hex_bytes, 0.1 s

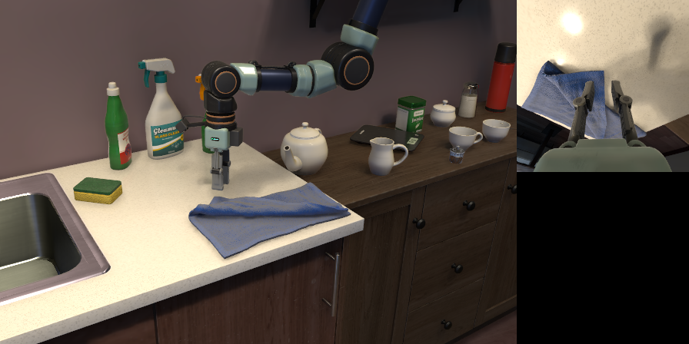R -84 534 1114, -2 100 -7, 27 7 96, 29. Base. Camera 1496, 0 42 91, 100 0 0

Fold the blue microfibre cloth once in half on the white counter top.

80280C8678007FC7E4B0A800800800
